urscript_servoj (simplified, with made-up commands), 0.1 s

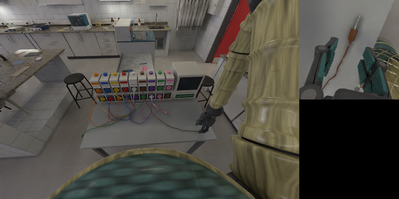R joints 131 13 -21 134 -54 7 123, 454 -416 75, 0 -3 -100, -100 4 0, 52. Torso joints 730. Camera 129 -6 777, 67 -5 -74, -7 -100 0
servoj([2.2898, 0.2263, -0.3592, 2.3364, -0.9450, 0.1263, 2.1534])
rq_move(136)
set_torso([0.730])

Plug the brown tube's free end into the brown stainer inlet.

servoj([2.2586, 0.2176, -0.3582, 2.3269, -0.9254, 0.1496, 2.1562])
rq_move(183)
set_torso([0.729])
